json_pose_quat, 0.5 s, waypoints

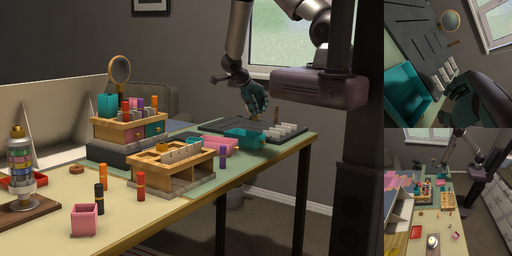R 447 -147 122, -34 -15 -93, 40 -92 0, 30, tips 15 24 124, 21 69 125, 4 69 126, -13 70 122, -27 72 109. Base. Camera -599 1088 452, 73 -64 -24, -65 -76 1
{"arm": {"position": [0.447, -0.147, 0.122], "rotation": [0.041, 0.961, 0.201, -0.187], "gripper": 0.030, "thumb": [0.015, 0.024, 0.124], "index": [0.021, 0.069, 0.125], "middle": [0.004, 0.069, 0.126], "ring": [-0.013, 0.070, 0.122], "little": [-0.027, 0.072, 0.109]}, "base": [0.000, 0.000, 0.000]}

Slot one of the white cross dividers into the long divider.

{"arm": {"position": [0.476, -0.252, 0.071], "rotation": [0.022, 0.970, 0.107, -0.216], "gripper": 0.029, "thumb": [0.015, 0.024, 0.125], "index": [0.021, 0.069, 0.126], "ring": [-0.013, 0.069, 0.122]}}
